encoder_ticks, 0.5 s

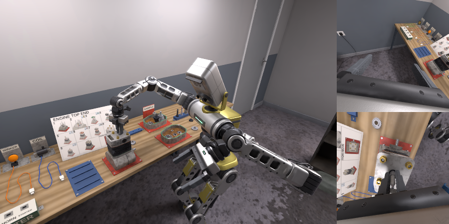R joints 117 37 -122 79 -66 80 169, 525 -248 237, 0 0 -100, -70 72 0, 15. L joints 67 100 -32 128 -84 64 24, 404 346 422, 80 -17 -58, -21 -98 0, 110. Torso joints 388. Base. Camera 633 729 893, -36 -81 -47, -92 39 4
3382,2470,654,2942,1299,2961,3971,15,2812,3191,1683,3501,1089,2771,2319,110,388,0,0,2048

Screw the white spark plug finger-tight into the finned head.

3381,2471,655,2942,1299,2961,3972,26,2812,3191,1683,3501,1089,2771,2319,110,389,0,0,2048
